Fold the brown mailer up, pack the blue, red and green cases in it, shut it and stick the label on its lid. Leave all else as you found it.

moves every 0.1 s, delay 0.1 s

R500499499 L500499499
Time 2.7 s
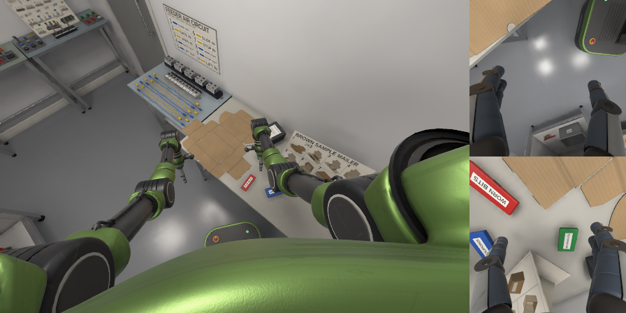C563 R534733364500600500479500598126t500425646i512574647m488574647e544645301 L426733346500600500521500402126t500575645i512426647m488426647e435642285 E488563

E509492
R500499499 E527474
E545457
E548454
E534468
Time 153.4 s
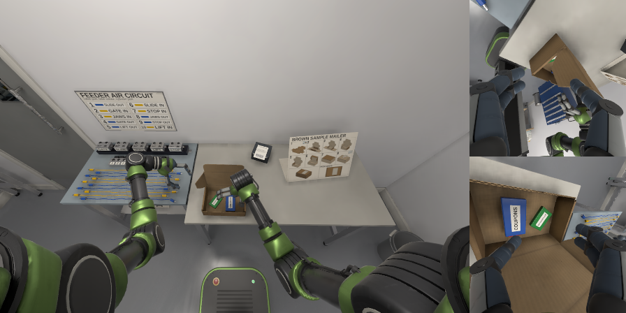C552 R490708346444583507419448475086t500448645i512551646m488551647e547658260 L434694362552585486570468564071t500545646i512456647m488456647e429651279 E500552

B516530494
B520537493
B519535494
B513525496
hold
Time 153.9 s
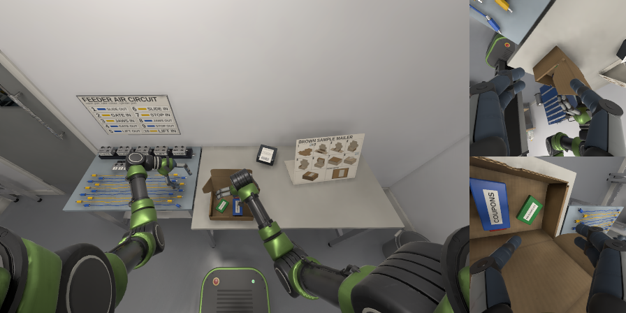C552 R490708346444583507419448475086t500448645i512551646m488551647e547658261 L434694362552584486570468564071t500545646i512456647m488456647e429651280 E500552

hold
hold
hold
hold
hold
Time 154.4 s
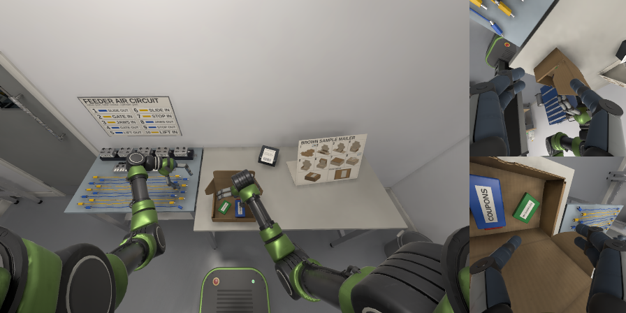C552 R490707346444582508419447474086t500448645i512551646m488551647e545658261 L433693362551585487570468564071t500545646i512456647m488456647e427652281 E500552

hold
hold
hold
hold
hold
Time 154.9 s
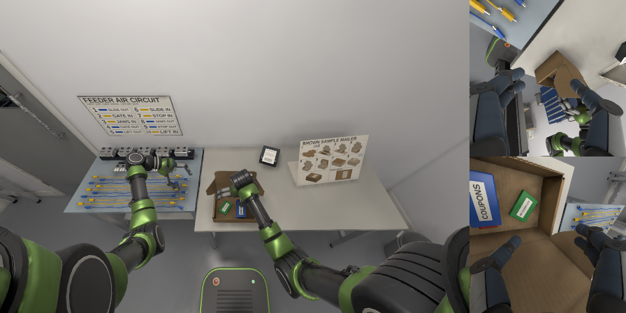C552 R491708346444583508419448474086t500448645i512551646m488551647e547658260 L434694362552585486570468564071t500545646i512456647m488456647e429651279 E500552

hold
hold
R516490497494510509500t500506500i500493500m500495499 L505502500512505501500t500495500i500505500m500505500
R533480494489520518500t500512500i500487500m500489499 L510504499525510502500
R547474492485529524500m500489499 L516506499535514503500t500495500i500505500m500505500
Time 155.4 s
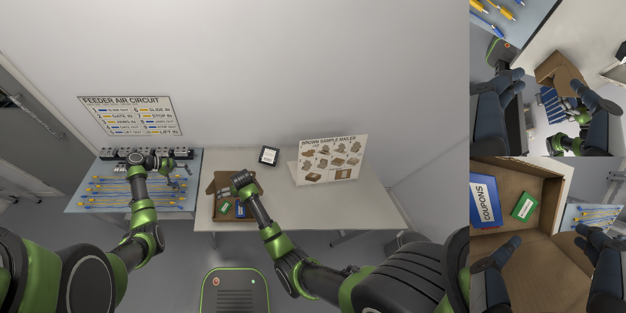C552 R491707346443582508419446477083t500449645i512550646m488550647e548658260 L434694362551585488570466563070t500544646i512457647m488457647e429651279 E500552

R551472492483531527500t500505500i500496500m500497500 L518507500538514504500t500496500
R550472493483532527500t500515498i500489499m500489499 L518508502539513505500t500490499i500507499m500507499
R547473496483533527500t500504500i500497500m500497500 L516510503540512505500t500499500i500501500m500501500
R545474498484533527500t500512498i500490499m500489499 L515511504540511506500t500502500
R543475500484533527500t500494501i500503501m500502501 L515511503540510507500
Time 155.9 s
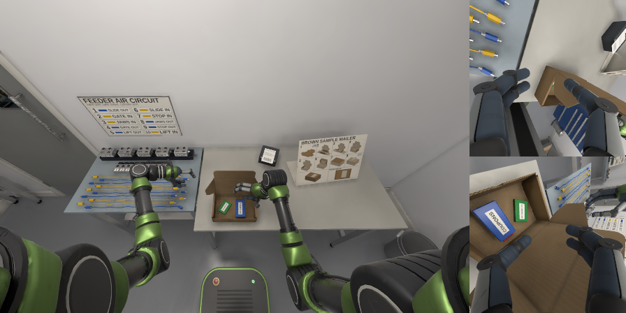C552 R511695344422558524449419528052t500466645i512535646m488536646e555660250 L440698365547584528582447521054t500536645i512464646m488464647e435657265 E500552

R543477501484533527500 L515511503540509509500
R542479503483533527500 L516510502541508511500i500499500
R541483506483533527500 L515510503540507512500
R540487509483533527500 L515509503540506513500
R538492513482532527500 L514510503539505515500
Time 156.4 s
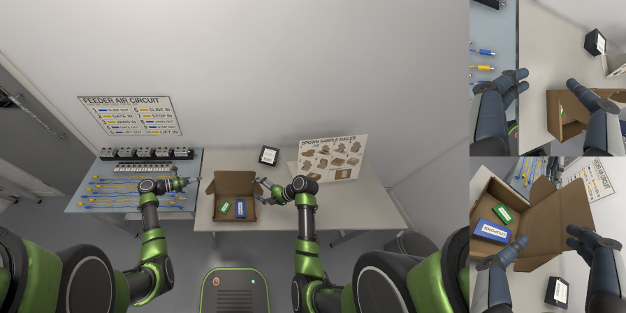C552 R528686347422536551502420560060t500461646i512537647m488538647e555660244 L446702367542564565589459482059t500539645i512462646m488463647e440659255 E500552

R536497516481532527500 L513509502537504515500
R534502519480531527500 L510506501527503511500
R532508521480530528500
R528514523479529528500
R524520525478528528500 L500500499502500501500
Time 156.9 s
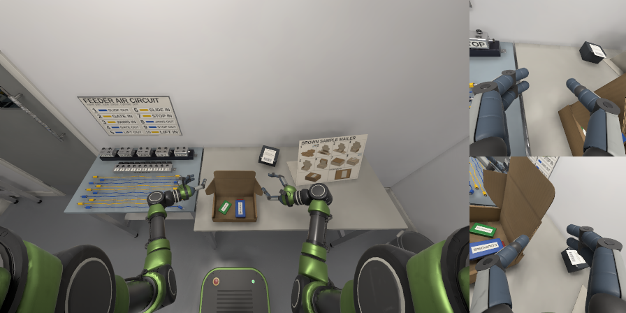C552 R542685354436526572552445566060t500461646i512537647m488538647e555660244 L450704369537540583593483467059t500539645i512462646m488463647e442660251 E500552

R519526525476528528500 L500500499
R514531525475527528500
R508537523474526527500
R503540520475524526500
R500531513482518518500
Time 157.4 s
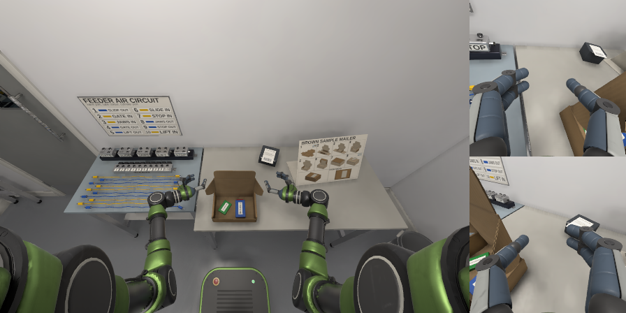C552 R550696365456532584588494548060t500461646i512537647m488538647e557660248 L450704369537539584593485466059t500539645i512462646m488463647e442660250 E500552

R500517507490510510500
hold
R500501499
hold
hold
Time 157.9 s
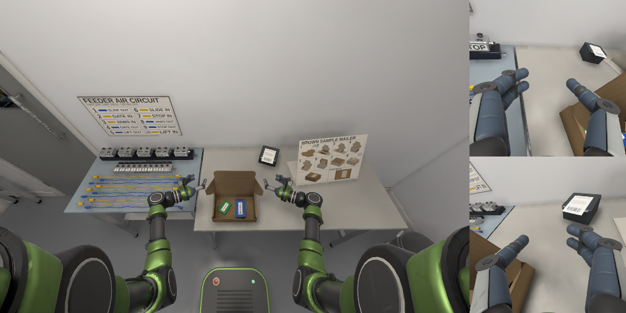C552 R550704368463539584593516533060t500461646i512537647m488538647e557660250 L450704369537539584593485466059t500539645i512462646m488463647e442660250 E500552

hold
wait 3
R489499499 L509499499
R478499500 L519499499
R471499500 L526499499
R470499499 L526499499500501500500
